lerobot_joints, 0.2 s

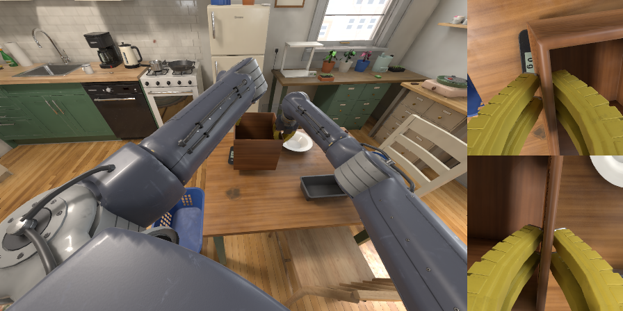R joints 77 -15 -68 39 86 -95 47, 748 193 978, 24 16 -96, 54 -84 -1, 6. L joints 99 0 122 57 50 83 135, 743 463 979, 12 -12 -99, 52 -84 16, 6. Camera 89 45 1488, 59 39 -70, 55 -84 0
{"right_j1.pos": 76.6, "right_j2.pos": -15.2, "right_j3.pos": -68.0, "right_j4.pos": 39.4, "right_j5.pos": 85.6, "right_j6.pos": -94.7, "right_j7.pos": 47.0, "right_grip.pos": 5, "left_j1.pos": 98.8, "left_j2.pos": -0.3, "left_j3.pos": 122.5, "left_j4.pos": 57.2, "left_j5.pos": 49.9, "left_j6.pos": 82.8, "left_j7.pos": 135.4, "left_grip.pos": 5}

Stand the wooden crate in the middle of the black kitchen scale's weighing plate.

{"right_j1.pos": 77.4, "right_j2.pos": -19.1, "right_j3.pos": -67.6, "right_j4.pos": 29.5, "right_j5.pos": 83.2, "right_j6.pos": -89.3, "right_j7.pos": 40.2, "right_grip.pos": 0, "left_j1.pos": 96.4, "left_j2.pos": 1.7, "left_j3.pos": 121.9, "left_j4.pos": 51.5, "left_j5.pos": 50.6, "left_j6.pos": 83.2, "left_j7.pos": 137.9, "left_grip.pos": 0}
